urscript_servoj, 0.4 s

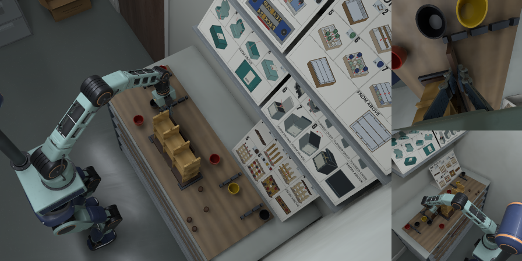R joints -12 46 -2 81 -16 56 109, 604 35 75, 1 -26 -97, 100 1 0, 7. Torso joints 373. Base. Camera 151 -699 1744, 28 32 -90, 84 -54 7
servoj([-0.2027, 0.8067, -0.0279, 1.4205, -0.2868, 0.9759, 1.9093])
rq_move(241)
set_torso([0.373])
set_base([0.000, 0.000, 0.0000])

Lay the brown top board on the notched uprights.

servoj([-0.1930, 0.7312, -0.0155, 1.3967, -0.2808, 1.0716, 1.8811])
rq_move(255)
